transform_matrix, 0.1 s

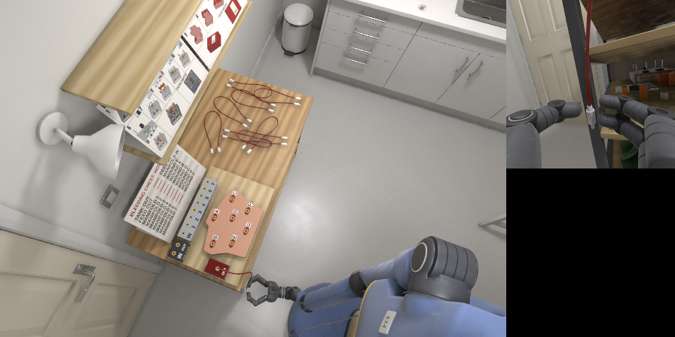R 578 -14 532, 96 27 3, 27 -93 -24, 24, tips 0 -24 158, 15 22 160, -15 22 159. Base. Camera 514 32 2438, 14 -35 -93, -93 -36 0
matrix: 0.036 0.274 0.961 0.578 -0.239 -0.932 0.274 -0.014 0.970 -0.239 0.032 0.532; gripper: 0.024; thumb: 0.000 -0.024 0.158; index: 0.015 0.022 0.160; middle: -0.015 0.022 0.159
base: 0.000 0.000 0.000

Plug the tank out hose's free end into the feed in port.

matrix: 0.036 0.273 0.961 0.584 -0.238 -0.932 0.274 -0.013 0.971 -0.239 0.031 0.532; gripper: 0.025; thumb: 0.000 -0.024 0.159; index: 0.015 0.023 0.161; middle: -0.015 0.023 0.160
